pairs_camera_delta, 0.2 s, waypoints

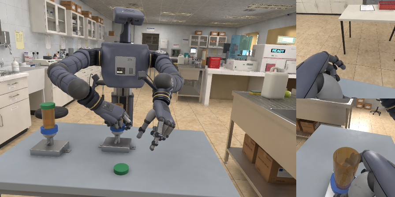R -123 106 824, 5 72 69, 99 8 -15, 61, tips 15 9 125, 24 85 126, 6 84 125, -10 40 66, -21 39 59. L -6 128 628, -51 86 -5, -48 -23 85, 47, tips 15 -4 124, 15 -89 125, 6 -43 74, -10 -40 66, -21 -39 60. Base. Camera 408, 5 -97 -24

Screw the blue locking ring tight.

R: position x=-2 y=-1 z=+0 rotation rx=+0.2 ry=-2.9 rz=-0.7 grip=+1 thumb thumb_x=+0 thumb_y=+0 thumb_z=+0 index index_x=+0 index_y=-1 index_z=+0 middle middle_x=+0 middle_y=+0 middle_z=+0 ring ring_x=+0 ring_y=+0 ring_z=+0 little little_x=+0 little_y=+0 little_z=+0 | L: position x=-1 y=-1 z=+0 grip=-1 thumb thumb_x=+0 thumb_y=+0 thumb_z=+0 index index_x=+0 index_y=+0 index_z=+0 middle middle_x=+0 middle_y=+0 middle_z=+0 ring ring_x=+0 ring_y=+0 ring_z=+0 little little_x=+0 little_y=+0 little_z=+0 | base forward=+0 left=+0 turn_left=+0.0
